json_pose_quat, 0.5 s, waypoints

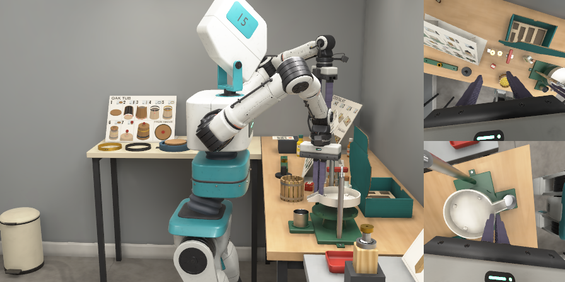R 381 -74 128, 0 -1 -100, -95 30 0, 5. L 410 330 352, -1 0 -100, 44 -90 0, 70. Base. Camera 277 -1752 679, -15 96 -22, 99 15 -1
{"right": {"position": [0.381, -0.074, 0.128], "rotation": [0.004, 0.590, -0.807, 0.005], "gripper": 0.005}, "left": {"position": [0.410, 0.330, 0.352], "rotation": [0.001, 0.974, 0.227, -0.003], "gripper": 0.070}, "base": [0.000, 0.000, 0.000]}

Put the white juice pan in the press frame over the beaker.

{"right": {"position": [0.373, -0.072, 0.119], "rotation": [0.004, 0.559, -0.829, 0.004], "gripper": 0.000}, "left": {"position": [0.409, 0.330, 0.352]}}
